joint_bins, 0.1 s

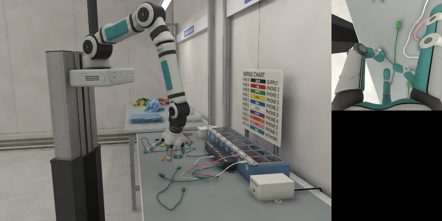R joints 20 66 101 22 37 10, 439 -72 958, -26 34 -90, 57 -70 -43, 30, tips 0 -23 132, 113 -37 129, 14 18 133, -14 19 133, -112 -36 130. Torso joints 995. Base. Camera 767 -1270 1366, -27 95 -16, 96 27 -3

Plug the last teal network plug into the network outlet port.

129 134 125 123 125 125 48 128 128 128 128 128 128 128 128 128 128 128 128 128 128 128 128 128 128 128
